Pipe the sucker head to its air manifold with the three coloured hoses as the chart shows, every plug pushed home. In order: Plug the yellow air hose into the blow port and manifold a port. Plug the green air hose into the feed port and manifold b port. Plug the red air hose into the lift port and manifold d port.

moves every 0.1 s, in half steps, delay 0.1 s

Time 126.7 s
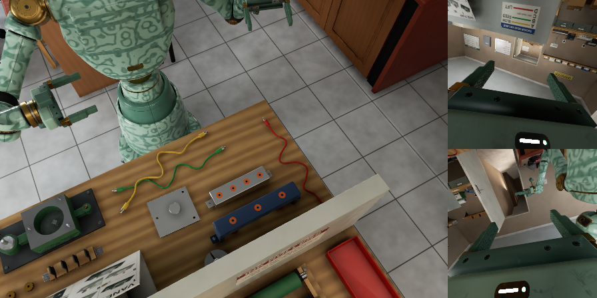C563 R400705398586507550450495586110e316744415 L525707456512507401599498512110e500767538

hold
B501501500
B505503500
L500500500 B509505500
B514508500
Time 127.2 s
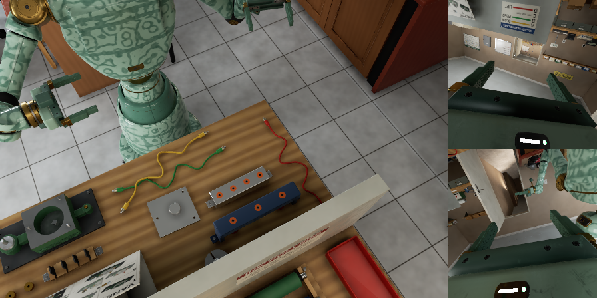C563 R401705397586507550450495586110e317744415 L526706455512507401599498512110e501767537

R502500499 B518511500
B521513500
B524515500
B527516500
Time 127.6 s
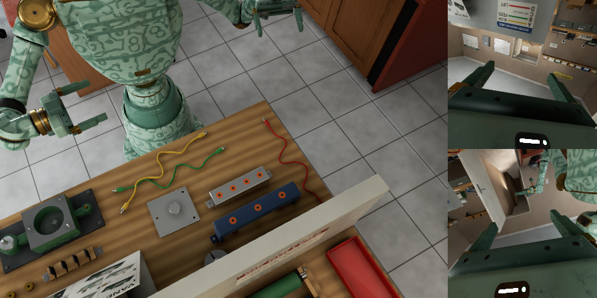C563 R409705391586507550450495586110e323744409 L534707449512507401599498512110e507767532

B528517501
B529518501
B530518500
B530517500
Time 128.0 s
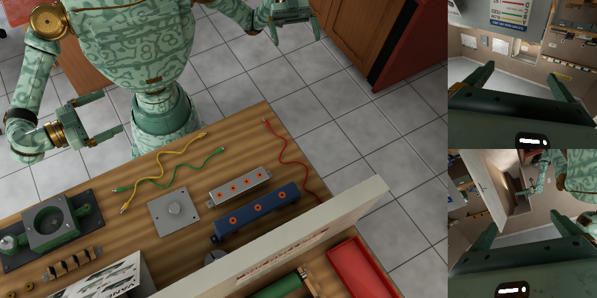C563 R420705382586507551450495586110e335744400 L545707440512507401599498512110e518767523

B528517500
B526516500
B523514500
B520512500
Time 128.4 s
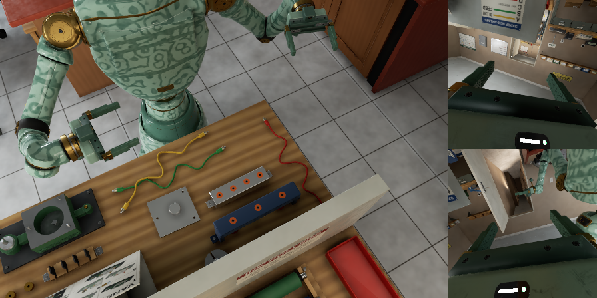C563 R431705373586507551450494586110e346744391 L556707431512507401599498512110e530767514

B516510500
B512507500
B508505500
hold
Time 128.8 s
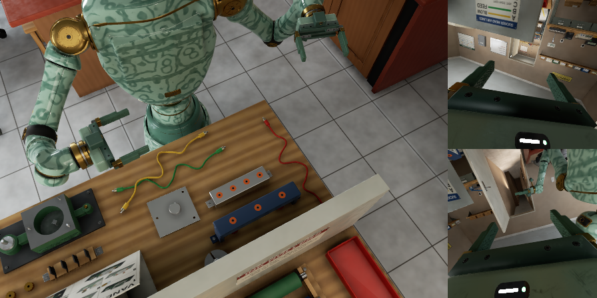C563 R438705368586507551450494586110e353744385 L563707426512507401599498512110e537767508

hold
hold
hold
hold
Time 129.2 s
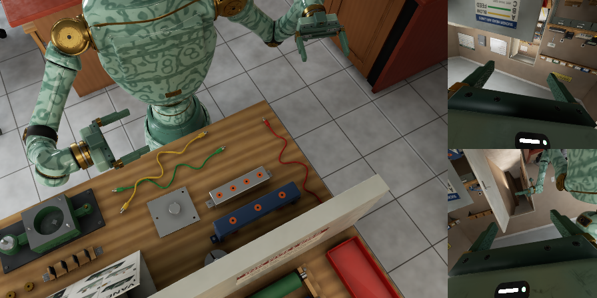C563 R437705368586507551450495586110e353744385 L562706426512507401599498512110e537767508

R494496500511498495497 L501474489504510505497
R486490502520498490495 L498448480505522511495
R485488500524498489500 L498438480507524510500
R484490501525498486497 L496436487509522510497
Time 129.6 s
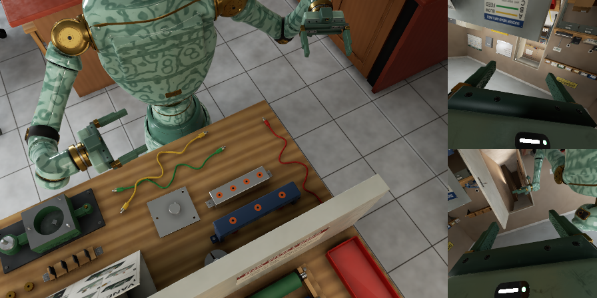C563 R436704368586498552449489585105e353746386 L562700423501510401600503501105e546761506

R481490499525498486500 L489434493510522512500
R481488499525498486496 L487430498510520512496
R481488499527498486500 L482428503511520509500
R481490499526498484496 L478426509511522509496
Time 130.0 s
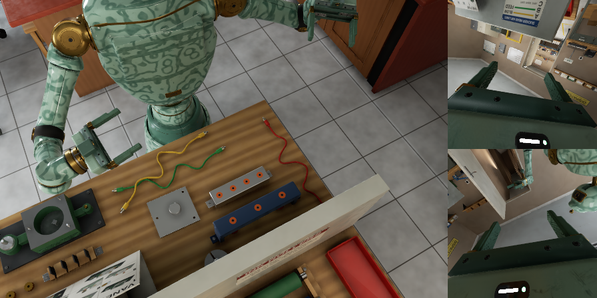C563 R431701367583476550445477580098e355754392 L560683422482519404598513484098e563738504

R481488499526500484500 L471424513512522511500
R483486499528500483495 L463424515512524513495
R485486500532502482500 L455426516508528514500
R488486502532506482495 L452430515503530516495
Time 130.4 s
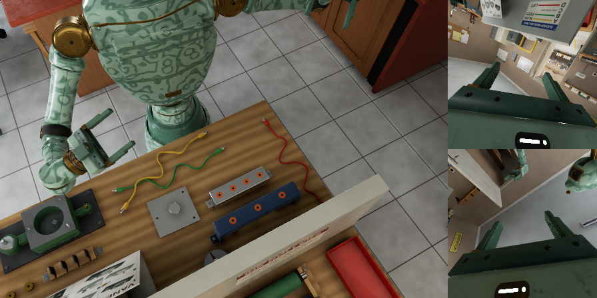C563 R428699367580458544442468575089e356760397 L553669424465525410593522470089e569722505

R492484502533508484500 L456440505498528520500
R496484501532510488495 L458450494494528523495
R501486496533512492500 L467464481492524528500
R503490491534514494496 L475474466489518533496
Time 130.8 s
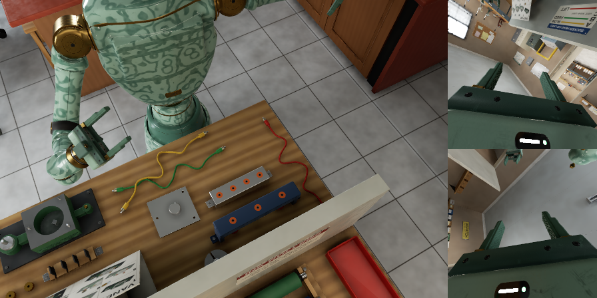C563 R427696367577442526444456570079e359768406 L544656424443517419580536452079e570709507

R506492486533514498500 L485488452490510536500
R507496483532514501496 L494498445493504538496
R508500479530516503500 L498510440495498539500e502528480
R508504477528514504496 L501518435497494539496e502534479
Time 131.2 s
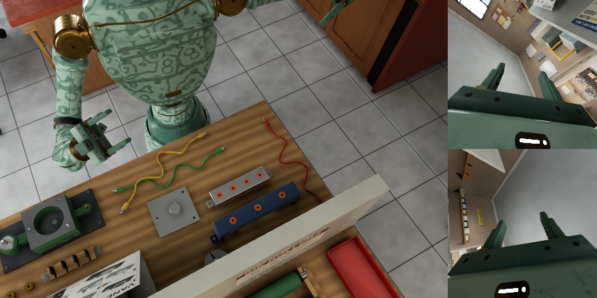C563 R428695364578437502450440563071e358772413 L541654414437497423565553445071e570708506

R507506475528514504500 L503524434501492537500
R506510473526514505496 L504530436503490537496
R506514471525512505500 L502538439505488536500
R508518470525512505496 L501542441505488538496
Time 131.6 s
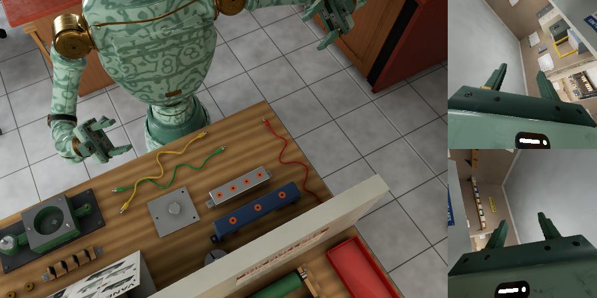C563 R430697358579442481459426554063e353771416 L542660400445481419550570449063e571714502

R510522470523512508500 L498546444507488538500
R512526469521512508496 L495550449507488536496
R512532469521510506500 L490552455508490533500
R510536472519510509496 L489552457509492535496
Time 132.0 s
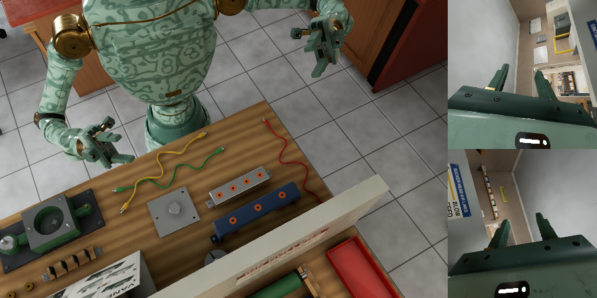C563 R432702351579451465467416543055e345766414 L541670388459472413533584457055e570718500

R510538472517510509500 L489550464508494533500
R509540474516510510497 L486552469507494531497
R507544475514510512500 L487554471509494529500
R505548475512510513500 L487552471511494528500
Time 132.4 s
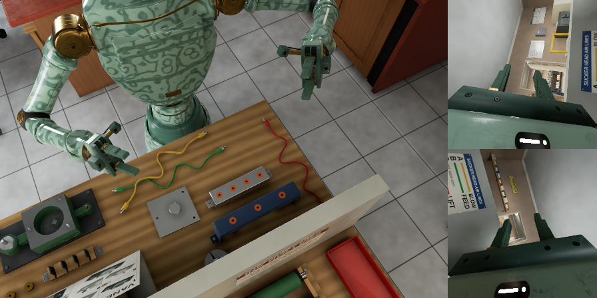C563 R435711345579461453476409534048e336757410 L539682380470469410512593464048e570720498

R503550476512510513500e472452475 L485554471513494528500
R501550477510510514500e473450475 L485558471514494525500
R497550478511512515500e478452477 L485564471518494524500
R496550478512514517500 L484568469520492523500
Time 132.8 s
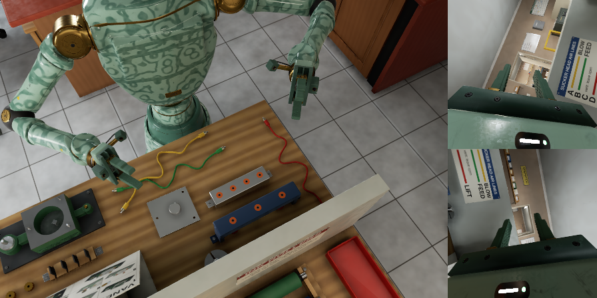C563 R435723338578475442489404527048e329745404 L535697372482474405492597475048e571721492

R494554479512516519500 L480574468523490520500
R491554478512516519500 L477582467529490518500
R490552480513516521500 L474586468532492515500
R491548484511516524500 L470586471535492512500
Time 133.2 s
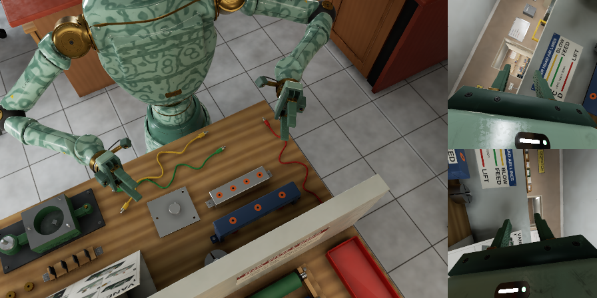C563 R433734334573490433504402519048e327739401 L531712366490489401480598491048e570724485

R492544488511516524500 L470584476536490510500
R493542490513514523500 L468582483538492507500
R492538494513512523500 L464580490539494505500
R493534496511510524500 L463576495539494503500
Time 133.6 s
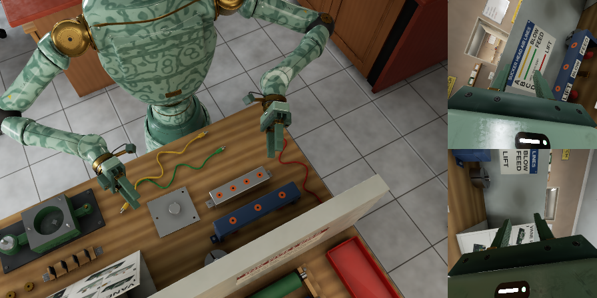C563 R431744331565509425523403509048e328734397 L524731361496516401474595517048e569726475

R493532498514510525500 L463570501540496500500
R494532500514510525500 L462566505539496499500e487496452
R493530504514508525500 L462562512539496499500e485496450
R491528505514506525500 L461558516539496497500e482500449
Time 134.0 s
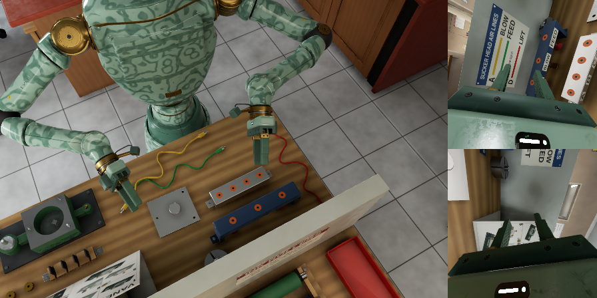C563 R430751331556528422541409497048e329731394 L515746362500544410474586543048e566727465

R489528505514506527500 L460554520539494497500e480500448
R488528508514506527500 L459552525539494497500
R485528511517506528500 L456548528538494495500
R483530512518506530500 L453542531538494495500
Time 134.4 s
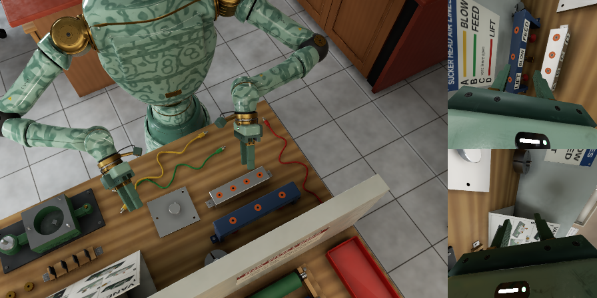C563 R427758332545547424558420485048e332729391 L507758367505568427474572565048e561727454

R479532513518506530500 L448540535538494495500
R474532512518506530500 L443540538538494493500
R473534514520506532500 L436540544539494492500
R472536517520506532500 L434540549540494494500
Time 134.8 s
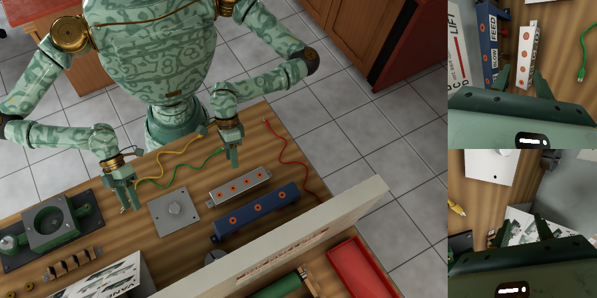C563 R422765335529565430574438473048e335728387 L495767375512585449474552581048e553727440

R474536516518506530500 L433538554538494493500
R474536516516506531500 L434538558537494491500
R472534517515506529500 L439536562536494489500
R474534518514504527500 L447534566536492489500
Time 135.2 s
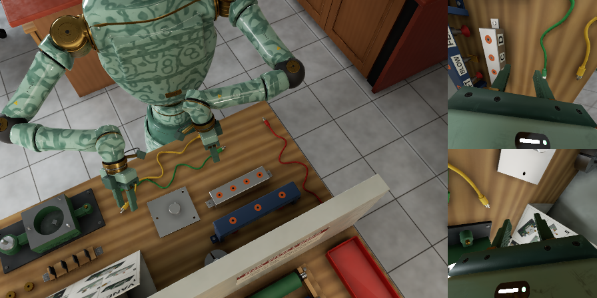C563 R416773339509579439584461462048e339728384 L481776387520595475473529592048e540724427

R476532518513502528500 L454530568535490485500
R478530517512502526500 L463526570534490481500
R477528515509502524500 L473520569532488480500
R479524515509502524500 L480516565527486479500
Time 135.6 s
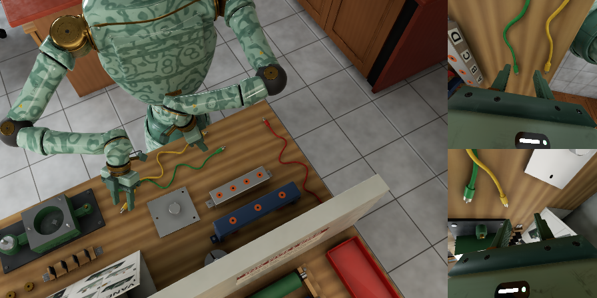C563 R411780342492584447589482458048e344729382 L472782401533594502468509594048e525718417

R482522516509500522500 L485512561524484476500
R486520515508500520500 L490506555522484477500
R490512509504500513500 L494502535512490486500
R497502503
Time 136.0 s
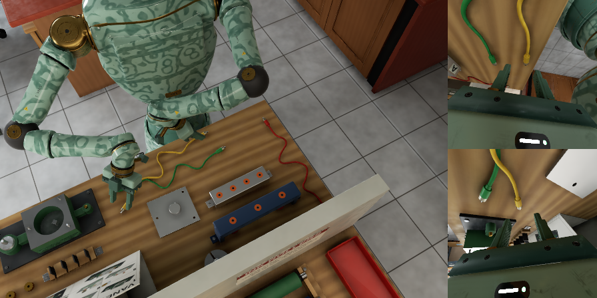C563 R407785345478585452591500458048e348730380 L469785414548585522458500591048e510713411

hold
hold
R501508504500506500489 L503508503500492500489
R504516505500512500478 L507516504502484499478e512520505
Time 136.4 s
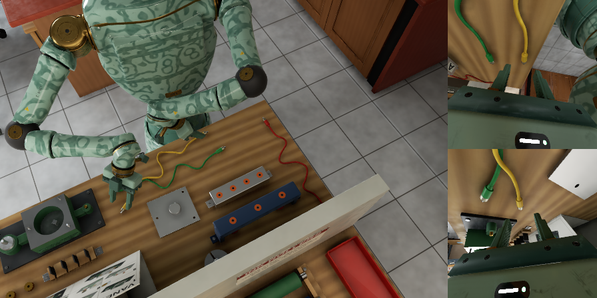C563 R407785346477585452590500457048e348730380 L469785414548585522457500590048e510713411

R506520506500514500500 L509520503502482499500
R506520506500514500500 L507520504500484500500
R502520506 L503520503498490501500
R501520502 L501520502
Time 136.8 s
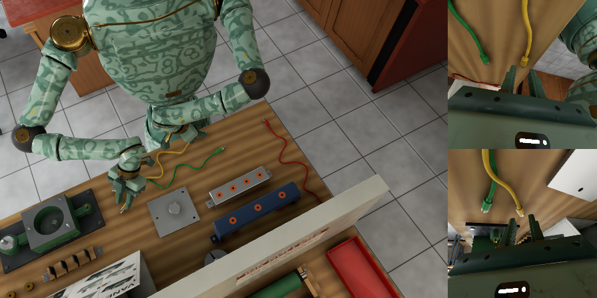C563 R408790347472585455586500448026e352733379 L471790415545585529446500584026e513717413

R501522502 L501522502
R501522502 L501522502
R500518500 L500518500
R500512500 L500514500
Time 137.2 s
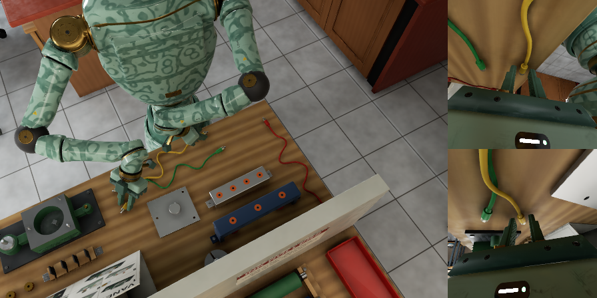C563 R408794347472585455586500448026e353735380 L471794415545585529446500584026e513720413

hold
R501502502
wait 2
R500502500501500498474 L501502502500500500474
hold
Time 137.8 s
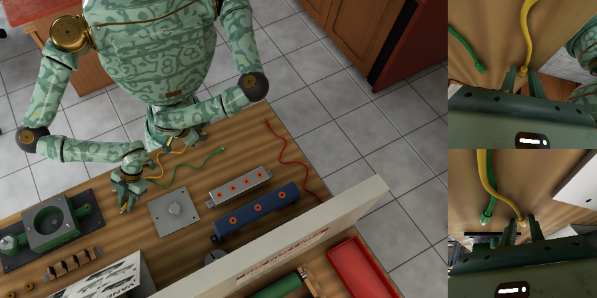C563 R408795347472585454586500448025e353736380 L471795415545585529446500584026e512722413

hold
hold
R508486500502504493500 L502490491495496504500
R525460501505512482500 L502466480485490511500
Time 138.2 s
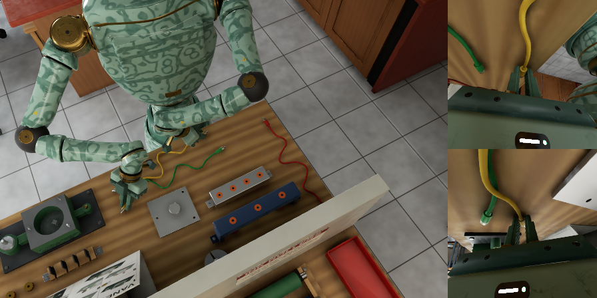C563 R408795347473585455586500448013e353736380 L471795415545585529446500584012e512722413

R539440503507518475500 L506446471476488518500e555468510
R548434506508520472500 L507440469473486521500
R556438506508520472500 L510446465472486519500
R561444507510520472500 L516452462472486519500
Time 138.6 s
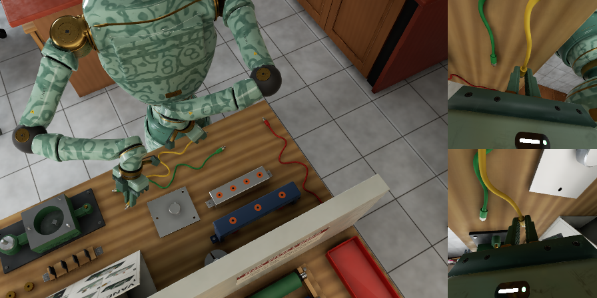C563 R415784347483591461578488438013e354731378 L472786410532593518438506578012e523716415

R567454507510522472500 L519462461470486519500
R573460507510522472500 L525470459470486518500
R577466506510520472500 L529478458470484518500e555514538
R576474504510518472500 L531484457470484518500
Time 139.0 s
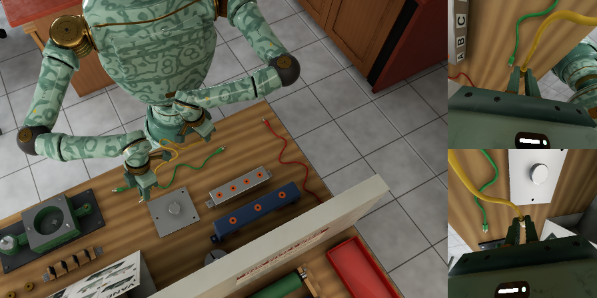C563 R430774348497595470563478425013e361727374 L476777401517599500429513569012e535712421

R578480501510516470500 L535488458471484515500
R579482497509516468500 L538490459471484515500
R578486495507516469500 L538492459469484516500
R579488491507516469500 L538494461469484516500
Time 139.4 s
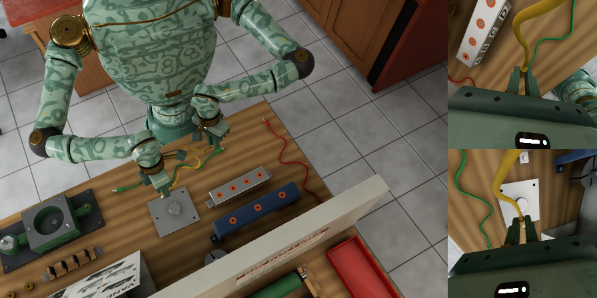C563 R447769348515596477546472416013e369728373 L483774391506598479419517557012e547717431

R578488489509518466500 L540496465471484515500
R578488487509518466500 L541498469473484514500
R578486487509518468500 L542498473475484514500
R579484486509518468500 L542498475474484512500
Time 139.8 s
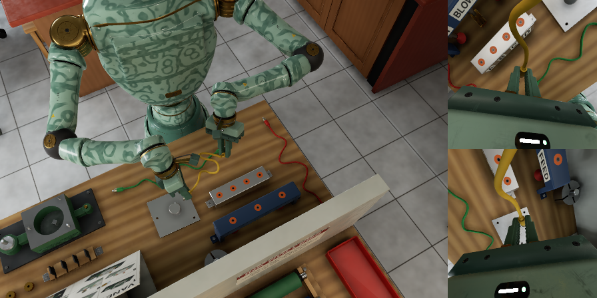C563 R467766345537591480525469408013e380733373 L493773382498590457410517540012e557724445

R579482486509518468500 L544498478474484512500
R576480487509518468500 L542498481474484512500
R574478490510518470500 L541496483474482512500
R572478491512518469500 L541496483474480512500
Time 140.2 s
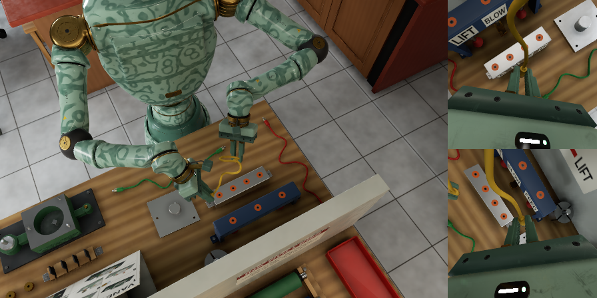C563 R482763343552583481507473404013e387735375 L501773378496581442405515528012e561727453

R572478491512518469500 L539496484474480512500
R568482490511518467500 L536500487476480509500
R565488488512518469500 L536502487476478509500
R564496489513518469500 L536504487478476509500
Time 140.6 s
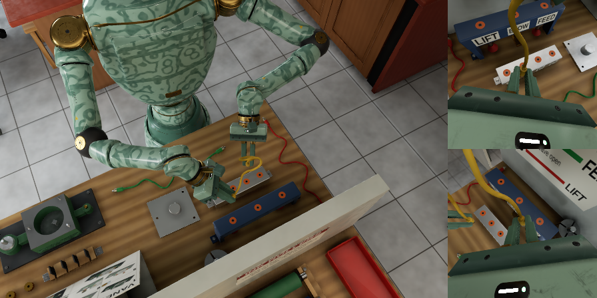C563 R498759340567571480489483402013e397738377 L510773374499569428401510510012e564731463

R562502492512518469500 L534508488478476511500
R558510491512518469500 L533512490478476511500
R544510493509514476500 L525510494483482507500
R518506499 L512504498490492503500
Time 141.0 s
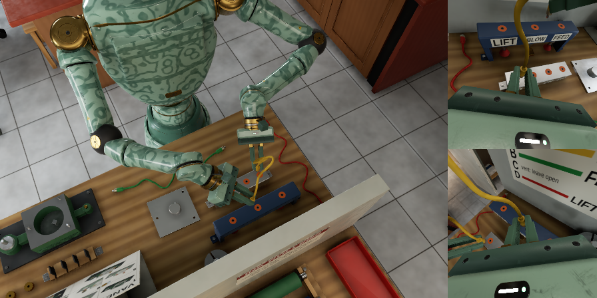C563 R512759338579556476473497404013e405742382 L517775371508556418400501491012e563737468

R502502499
R498500501
hold
hold
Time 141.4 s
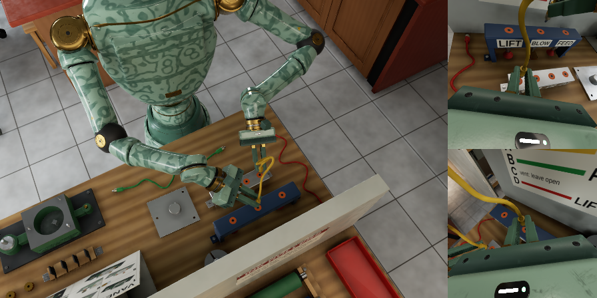C563 R515760338581553475470500405013e407743384 L519775371510553416401500487012e563738470

R500508500 L499506502
R499518498 L497516505
R500522500 L499520504
R500520500 L501520502
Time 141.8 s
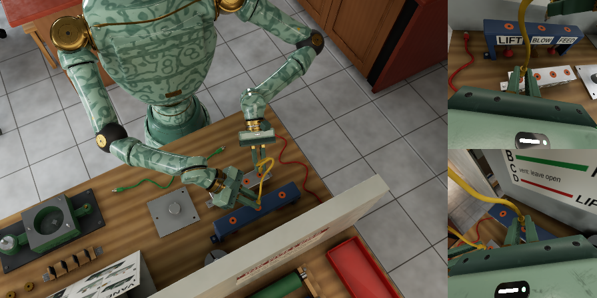C563 R515763337581553475470500404013e407744384 L519778371510553416401500487012e562739470

R500516500 L499518502
R500514500 L499514502
R498512501 L500512500
R498512501 L500512500
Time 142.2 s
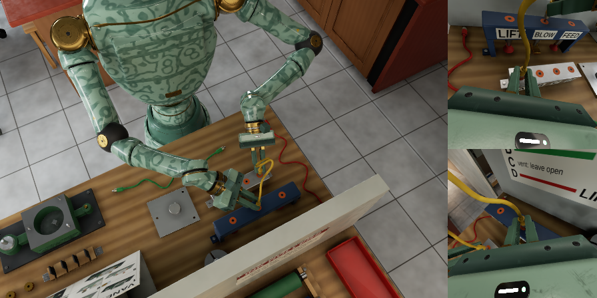C563 R515766338581553475471500404013e408745385 L519781372510553416401500488012e562741471

R499512498500502500500 L500512500502498499500
hold
hold
hold
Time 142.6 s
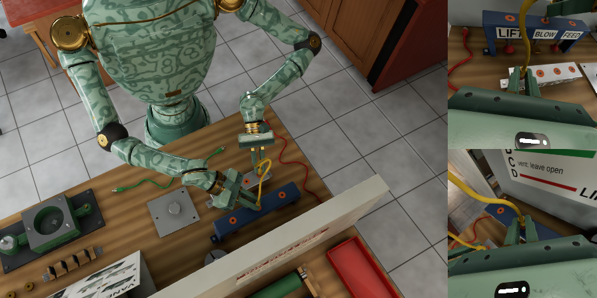C563 R515767338582552474470500405013e407746386 L519782372512552415401500487012e561742471

R499520498 L499520498507500502500
R499528498 L501528498509500502500
R499536498 L501536498509500502500
R499540498 L501540498
R501542498505498509500 L501540498511502503500
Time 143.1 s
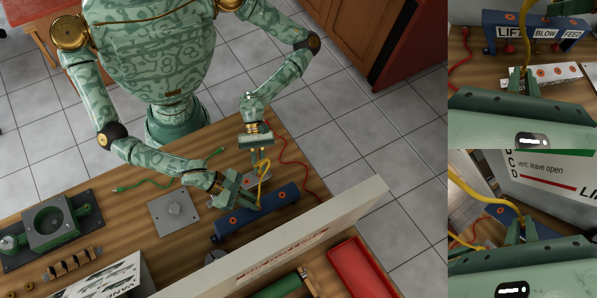C563 R515767338583549473469499405013e407747386 L519782372512553416401501486012e561742470

R501540498506498513500 L501540498514502504500
R501540498507500515500 L501536498514500504500
L501534498514500504500
hold
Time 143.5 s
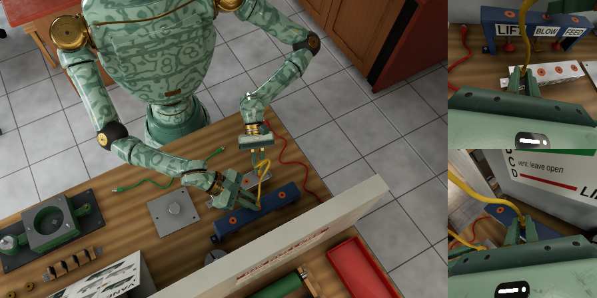C563 R515768338582550473470499405013e408747386 L519783372512554417401501487012e561742470

R499536498 L499530498
R499526498 L500520500507500502500
R499514498504500507500 L500510500505500503500
R499506498 L500502500e503490495
